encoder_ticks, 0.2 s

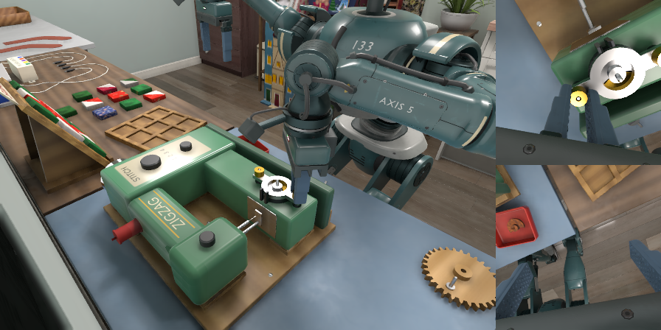R joints 145 54 -113 114 -53 98 -123, 347 -230 236, 0 0 -100, 0 -100 0, 110. L joints 100 53 -83 103 100 -103 -157, 445 247 130, 0 0 -100, -48 -88 0, 17. Torso joints 256. Base. Camera 723 543 471, -42 -69 -58, -85 53 -1
3694,2657,760,3345,1446,3168,644,110,3184,2651,1102,3224,3180,878,265,17,256,0,0,2048

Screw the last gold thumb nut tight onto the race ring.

3694,2657,760,3345,1446,3168,644,110,3184,2653,1103,3228,3177,881,264,0,256,0,0,2048
